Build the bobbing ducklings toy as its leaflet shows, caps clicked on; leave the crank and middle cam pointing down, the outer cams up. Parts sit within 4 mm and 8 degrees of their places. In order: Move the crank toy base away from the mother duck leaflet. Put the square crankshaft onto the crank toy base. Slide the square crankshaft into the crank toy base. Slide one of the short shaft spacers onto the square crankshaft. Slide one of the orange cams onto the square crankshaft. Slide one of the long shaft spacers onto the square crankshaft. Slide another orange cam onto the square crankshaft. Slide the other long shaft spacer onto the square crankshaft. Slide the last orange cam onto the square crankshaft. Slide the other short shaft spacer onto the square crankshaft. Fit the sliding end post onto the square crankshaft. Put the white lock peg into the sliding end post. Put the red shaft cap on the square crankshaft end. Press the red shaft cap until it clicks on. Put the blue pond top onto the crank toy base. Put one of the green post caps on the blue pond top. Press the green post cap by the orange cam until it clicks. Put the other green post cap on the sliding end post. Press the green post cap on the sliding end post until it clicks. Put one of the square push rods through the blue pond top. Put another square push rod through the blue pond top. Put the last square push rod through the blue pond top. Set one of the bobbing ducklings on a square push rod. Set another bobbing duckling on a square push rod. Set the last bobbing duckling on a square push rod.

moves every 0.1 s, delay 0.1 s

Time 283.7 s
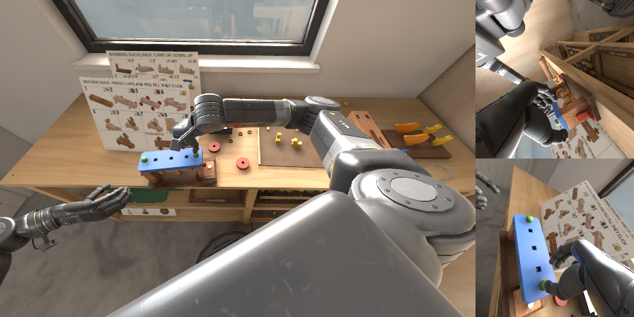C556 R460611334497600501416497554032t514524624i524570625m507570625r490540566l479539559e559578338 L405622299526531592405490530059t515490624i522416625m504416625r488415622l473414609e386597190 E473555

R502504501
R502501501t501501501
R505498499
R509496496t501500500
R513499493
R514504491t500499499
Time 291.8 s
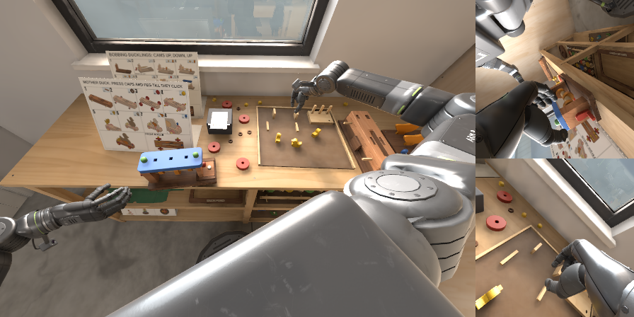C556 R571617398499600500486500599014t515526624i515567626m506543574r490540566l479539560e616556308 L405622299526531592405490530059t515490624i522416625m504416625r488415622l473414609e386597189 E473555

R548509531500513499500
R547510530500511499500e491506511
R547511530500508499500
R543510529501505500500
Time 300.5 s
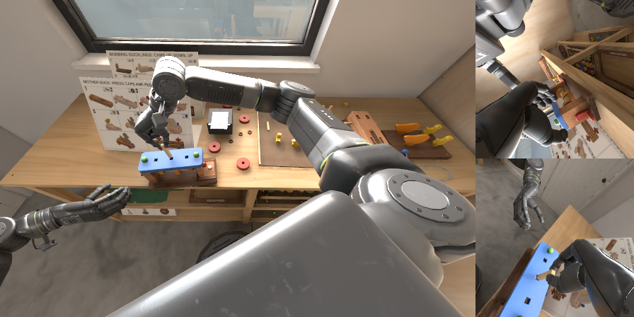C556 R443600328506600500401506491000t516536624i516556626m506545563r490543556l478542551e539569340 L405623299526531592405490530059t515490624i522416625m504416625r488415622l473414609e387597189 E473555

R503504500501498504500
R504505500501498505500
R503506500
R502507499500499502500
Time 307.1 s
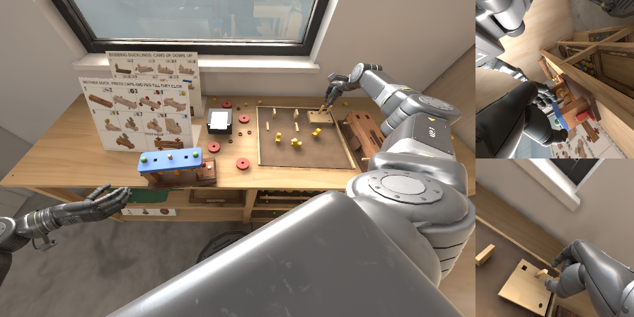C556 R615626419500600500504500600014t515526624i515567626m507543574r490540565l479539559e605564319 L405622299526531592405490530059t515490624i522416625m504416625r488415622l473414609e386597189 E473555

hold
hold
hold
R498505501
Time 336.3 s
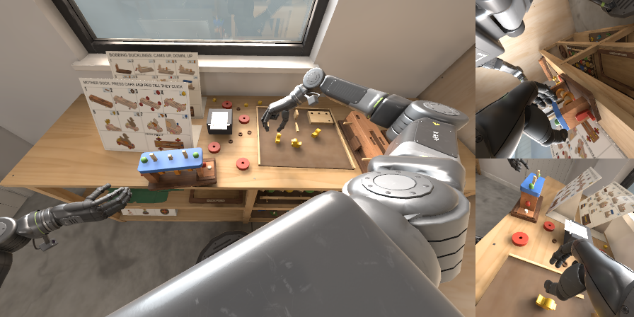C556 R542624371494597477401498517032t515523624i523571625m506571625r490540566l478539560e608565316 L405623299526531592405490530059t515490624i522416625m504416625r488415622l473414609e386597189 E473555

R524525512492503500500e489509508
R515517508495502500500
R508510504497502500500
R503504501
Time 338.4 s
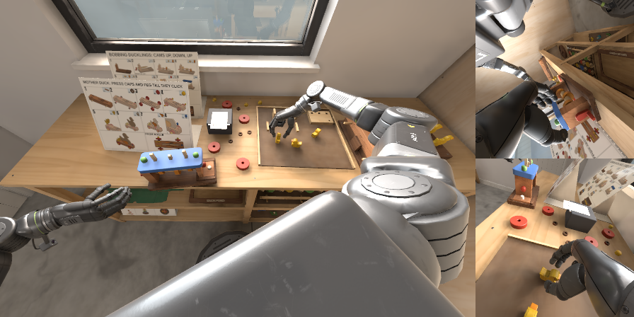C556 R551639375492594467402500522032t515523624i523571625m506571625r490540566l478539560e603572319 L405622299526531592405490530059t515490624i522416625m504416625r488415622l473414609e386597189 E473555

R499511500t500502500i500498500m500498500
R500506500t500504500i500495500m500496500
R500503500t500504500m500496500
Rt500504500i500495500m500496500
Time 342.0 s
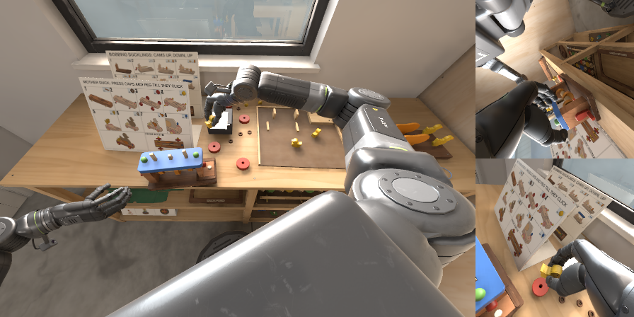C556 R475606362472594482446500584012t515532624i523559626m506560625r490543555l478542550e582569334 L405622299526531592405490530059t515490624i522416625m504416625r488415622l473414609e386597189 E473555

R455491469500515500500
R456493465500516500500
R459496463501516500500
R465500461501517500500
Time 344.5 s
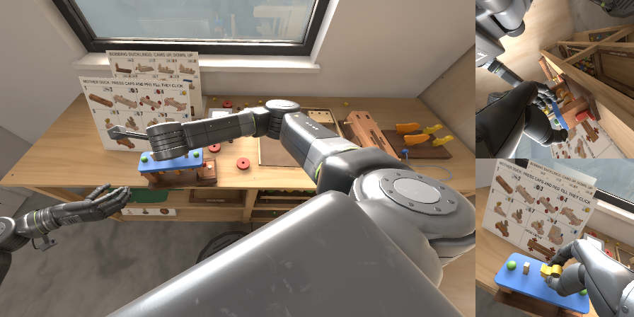C556 R445609329465594501495497600012t515532624i523559626m506560625r490543555l478542550e533580336 L405622299526531592405490530059t515490624i522416625m504416625r488415622l473414609e387597189 E473555

R501504500
R501503500
hold
hold
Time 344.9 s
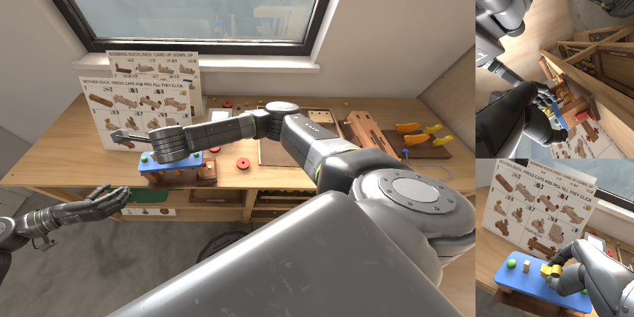C556 R445610329465594501495497600012t515532624i523559626m506560625r490543555l478542550e534580335 L405622299526531592405490530059t515490624i522416625m504416625r488415622l473414609e387597189 E473555

hold
R502500500
R502501500t500510497i499494498m500495498
R501503500t500503499i500498499m500498499
R501504500t500499500i500501500m500501500
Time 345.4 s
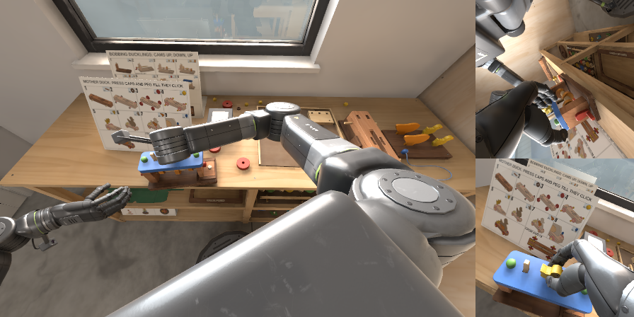C556 R445611329465594501495497600013t515532624i523559626m507560625r490543555l478542550e534581335 L405622299526531592405490530059t515490624i522416625m504416625r488415622l473414609e387597189 E473555

R501503500t500499500i500502500m500502500
R501502500t500499500i500502500m500502500
R501499500t500498500i500502500m500503500
R501497500t500494500i500507500m500506500r500499501l500499501
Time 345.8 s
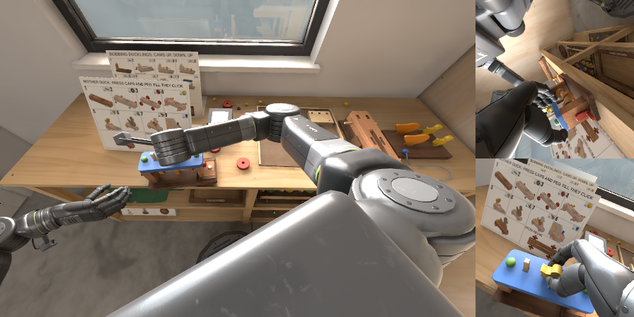C556 R445613329465594501495497600017t515530624i523561626m507562625r490543555l478542550e534581335 L405622299526531592405490530059t515490624i522416625m504416625r488415622l473414609e387596189 E473555

R502491500i500508500m500506500r500499502l501497503
R503485500t500497500i500506500r500498506l500499504e499491503
R509479502r500499504l501499503e504487505
R517476505t500498500i500502500m500502500r500498507l501500506e511486507
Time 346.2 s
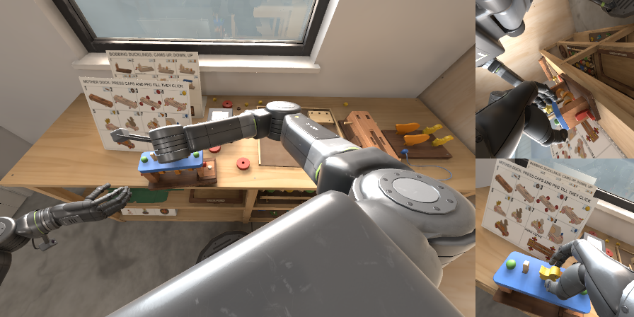C556 R445609329465594501495497600029t515525624i523569626m507568625r490542559l478540554e534580336 L405622299526531592405490530059t515490624i522416625m504416625r488415622l473414609e387597189 E473555

R530479509500501498500i500502500m500502500
R541482513499502496500r500499505
R549489515499503494500l500500502
R553495516499503493500e543490504
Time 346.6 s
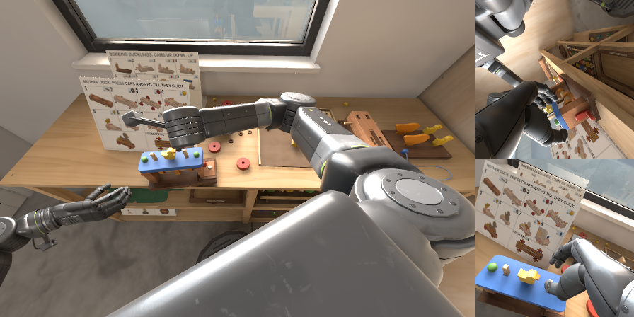C556 R458601333468595501496497600032t515523624i523570626m507570625r490540565l479539559e542575339 L405622299526531592405490530059t515490624i522416625m504416625r488415622l473414609e387597189 E473555

R554501515499503492500e544490501
R554502516498504491500e546491499
R554505516498504491500e546493495
R553507517499503492500e546492491
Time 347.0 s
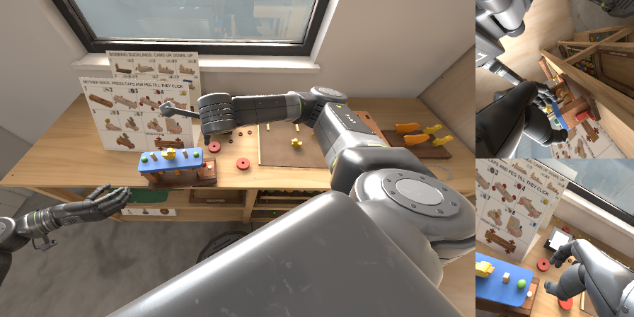C556 R483602340480598501502499600032t515523624i523571626m507570625r490540566l479539560e565571339 L405622299526531592405490530059t515490624i522416625m504416625r488415622l473414609e386597189 E473555

R553508517499503492500e549492488
R553509516499503492500e548491485
R554510516499504492500e547490482
R554512516499504492500e546490479
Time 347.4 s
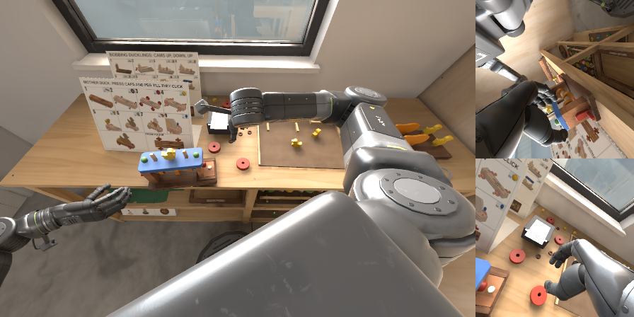C556 R502605346490599500506500600032t515523624i523571626m507570625r490540566l479539560e580569335 L405623299526531592405490530059t515490624i522416625m504416625r488415622l473414609e386597189 E473555

R553513516498503492500e543489477
R552514516499503492500e541487476
R552515517499503493500
R551515516499503493500
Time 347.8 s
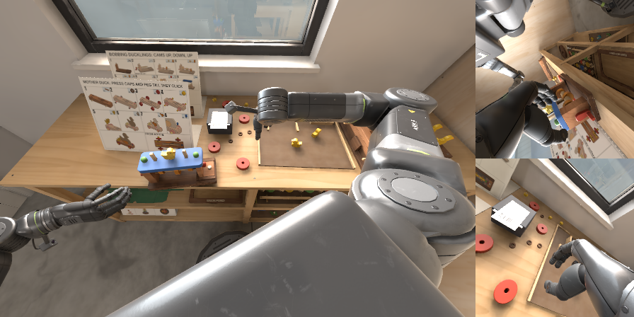C556 R524611353501600499510501599032t515523624i523571626m507570625r490540566l479539560e598564325 L405622299526531592405490530059t515490624i522416625m504416625r488415622l473414609e386597189 E473555

R552517516499504492500
R550518516499504492500
R550520516499504491500
R549522515499504490500
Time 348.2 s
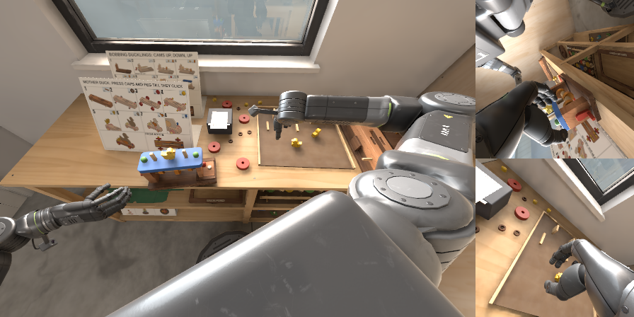C556 R548619360513599496516502599032t515523624i523571626m507570625r490540566l479539560e612558313 L405622299526531592405490530059t515490624i522416625m504416625r488415622l473414609e386597189 E473555

R546524515499504490500
R543526514498504490500
R536525512498504490500
R527522509499504491500
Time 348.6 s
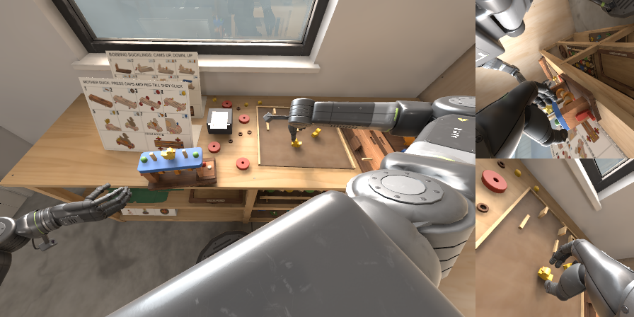C556 R564628365525597493521502598032t515523624i523571626m507570625r490540566l479539560e615557310 L405622299526531592405490530059t515490624i522416625m504416625r488415622l473414609e386597189 E473555

R517516506500503493500
R509510504500502495500
R503503502
hold
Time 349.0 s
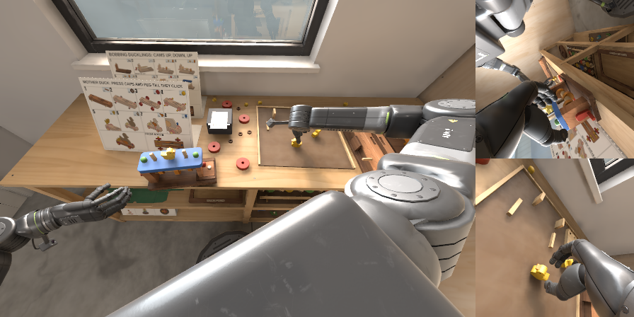C556 R571634367533594491525500597032t515523624i523571626m507570625r490540566l479539560e614560311 L405622299526531592405490530059t515490624i522416625m504416625r488415622l473414609e386597189 E473555

hold
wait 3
R498500500
hold
hold
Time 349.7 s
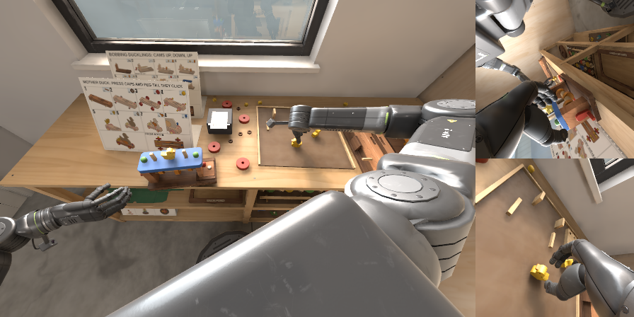C556 R571634367533594491525500597032t515523624i523571626m507570625r490540566l479539560e613560311 L405622299526531592405490530059t515490624i522416625m504416625r488415622l473414609e386597189 E473555

hold
R499504500
R499510500
R499516500500501500500
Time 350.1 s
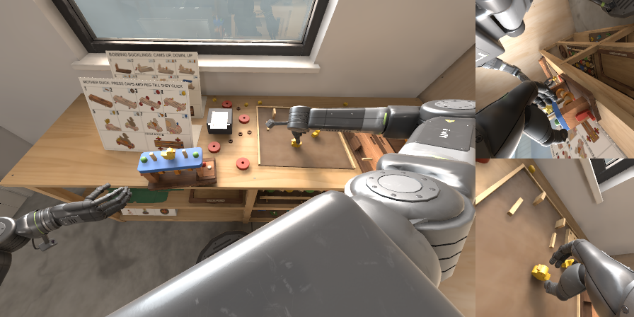C556 R571636367533594491525500597032t515523624i523571626m507570625r490540566l479539560e613560311 L405622299526531592405490530059t515490624i522416625m504416625r488415622l473414609e386597189 E473555

R499519500
R499516500
R499511500t500502500i500497500m500497500
R500506501t500504500i500494500m500495500
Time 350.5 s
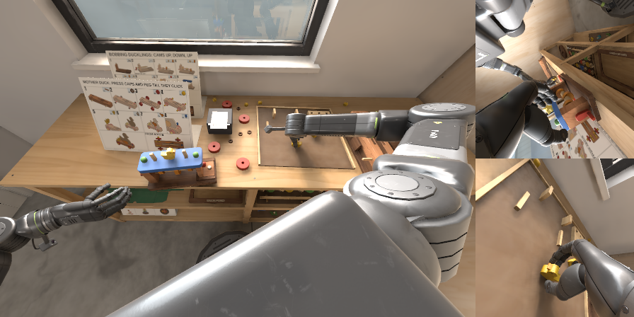C556 R570643367533594491526500597032t515523624i523570626m507570625r490540566l479539560e611564313 L405622299526531592405490530059t515490624i522416625m504416625r488415622l473414609e386597189 E473555

Rt500504500
R499501500t500504500i500494500m500495500
Rt500504500i500494500m500495500
Ri500494500m500495500
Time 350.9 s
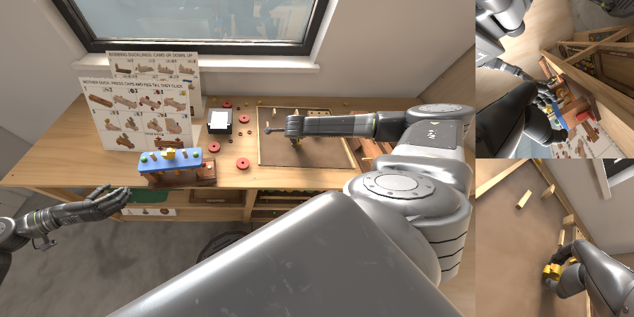C556 R570644367533594491526500597022t515527624i523564626m507565625r490540566l479539560e611564313 L405622299526531592405490530059t515490624i522416625m504416625r488415622l473414609e386597189 E473555

Rt500504500i500494500m500495500
Rt500504500i500494500m500495500
Rt500499500i500498500m500494500
Rt500505499i500497499m499498499
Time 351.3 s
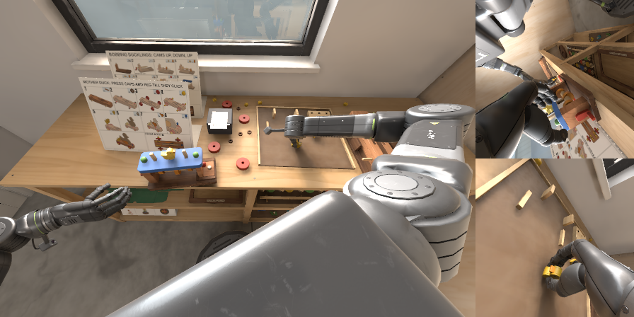C556 R570644367533594491526500597014t515529625i524558626m507559626r490540566l479539560e611564313 L405622299526531592405490530059t515490624i522416625m504416625r488415622l473414609e386597189 E473555

Rt501511497i499495498m499497498r500500497l500500498
Rt502517495i499494497m499496497
R500498500l501500497
R500496500i498491497m500493497r500500497l501501497
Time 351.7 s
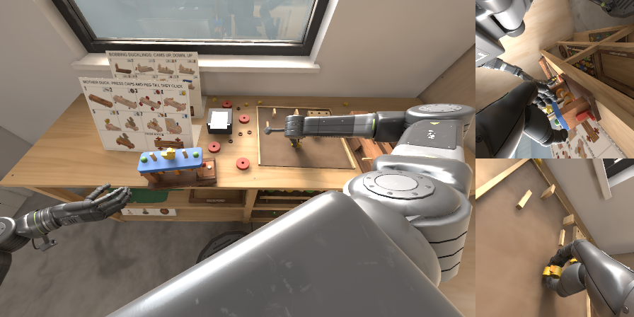C556 R570644367533594491526500597013t515531624i524558626m506559625r490540564l479539558e611564313 L405622299526531592405490530059t515490624i522416625m504416625r488415622l473414609e386597189 E473555

R499491500500499500500t501514496m500492497
R498486499500496500500r500500497l500500498
R495481498500492500500r500500497l500500498
R493478497500488500500
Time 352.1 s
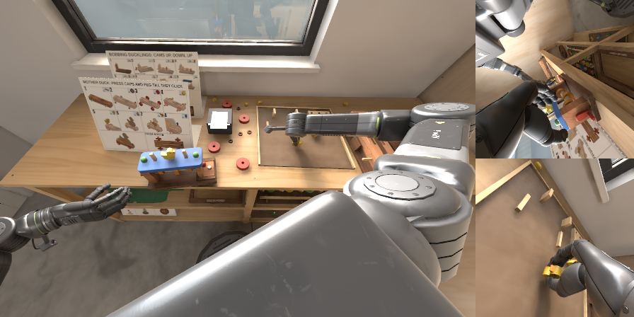C556 R570639367533594493521500598012t515531624i524557626m507559626r490540560l479540555e613562311 L405622299526531592405490530059t515490624i522416625m504416625r488415622l473414609e386597189 E473555

R490477497500484500500r500501497l500501498
R488478496500481500500
R484480495500480500500
R482481494500480500500r499501499l500501498
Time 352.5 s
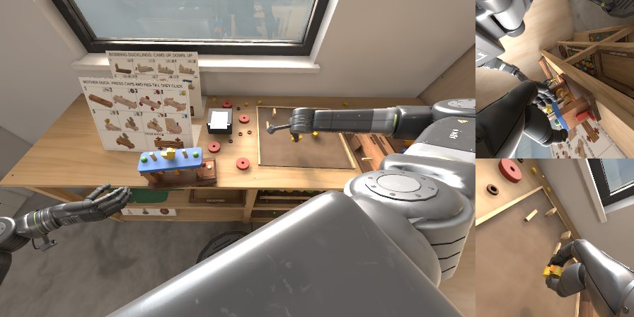C556 R566631366534594500499500600012t515531624i524557626m507559626r491541558l479541553e616558309 L405622299526531592405490530059t515490624i522416625m504416625r488415622l473414609e386597189 E473555

R480480493500480500500
R479480492500480500500
R477481492500480501500r500501499
R475481492500480501500
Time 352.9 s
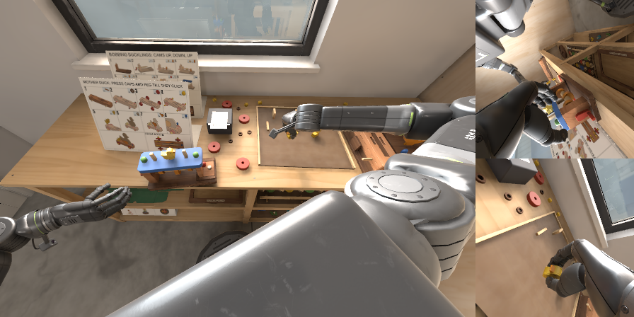C556 R556623363532594511468500595012t515531624i524557626m507559626r490542557l478542551e618553305 L405622299526531592405490530059t515490624i522416625m504416625r488415622l473414609e386597189 E473555

R473481492500480500500
R471481491500480500500
R471483491500480500500
R469483490500480500500
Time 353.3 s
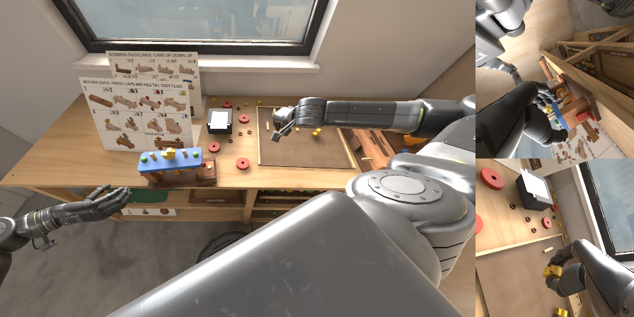C556 R545615359528594520442499582012t515531624i524557626m507559626r490542556l478542551e619553305 L405622299526531592405490530059t515490624i522416625m504416625r488415622l473414609e386597189 E473555

R468483490500480500500
R467483490499480500500
R466484490499480500500
R465484489500480501500e490501514
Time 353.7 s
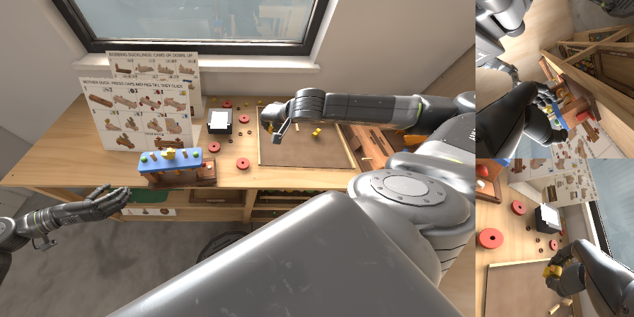C556 R531608355521594527421500562012t515531624i524557626m507559626r490542556l478542551e616555309 L405622299526531592405490530059t515490624i522416625m504416625r488415622l473414609e386597189 E473555

R465485489500480501500e488502515
R464485489500480500500
R463487488500480500500
R463486489500480500500
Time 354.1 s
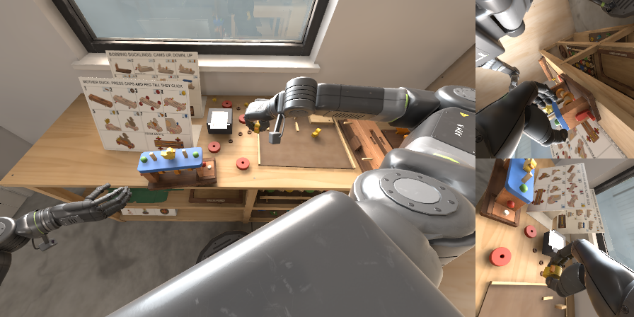C556 R516602351513594532407500537012t515531624i524557626m507559626r490542556l478542551e610556316 L405622299526531592405490530059t515490624i522416625m504416625r488415622l473414609e386596189 E473555

R462487489500479500500
R462488489500479500500
R463489489500480501500
R463489488500480501500
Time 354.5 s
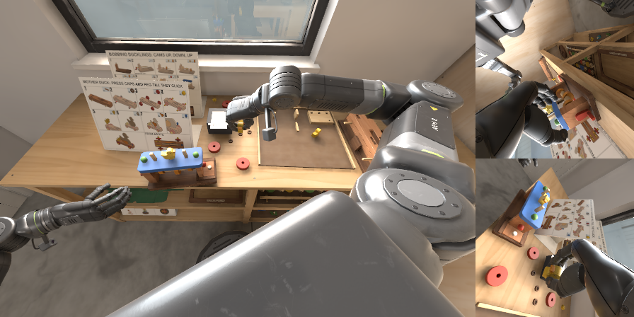C556 R500598346503594535400500509012t515531624i524557626m507559626r490542556l478542551e600559325 L405622299526531592405490530059t515490624i522416625m504416625r488415622l473414609e386596189 E473555

R463490489500481500500
R463491489500480500500e469500520
R463492489499480500500
R464493489499480501500
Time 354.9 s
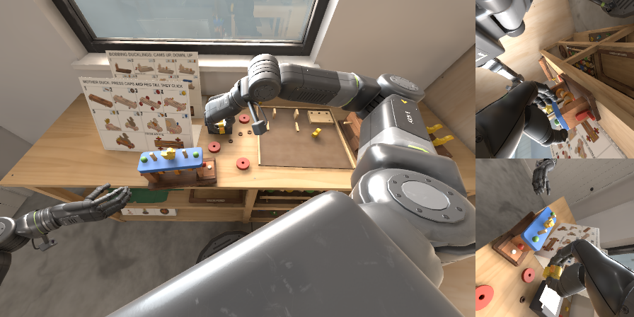C556 R485594341493594534402500480012t515531624i524557626m507559626r490542556l478542551e588560333 L405622299526531592405490530059t515490624i522416625m504416625r488415622l473414609e386597189 E473555

R464494489500480501500
R465494489500480501500
R466495490500480500500
R467496490500480500500
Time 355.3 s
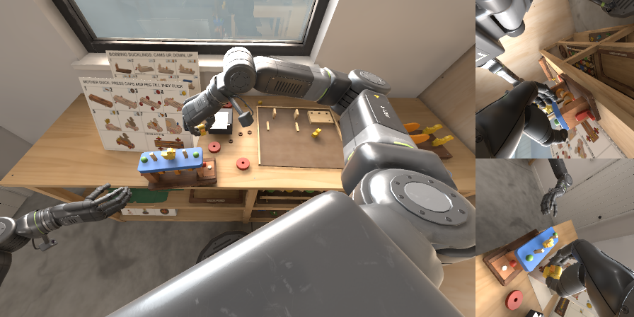C556 R470592337484594530411500454012t515531624i524557626m507559626r490542556l478542551e573561339 L405622299526531592405490530059t515490624i522416625m504416625r488415622l473414609e386597189 E473555

R468497490500480501500
R469498491500480501500
R470499491500480501500
R471500492501480500500
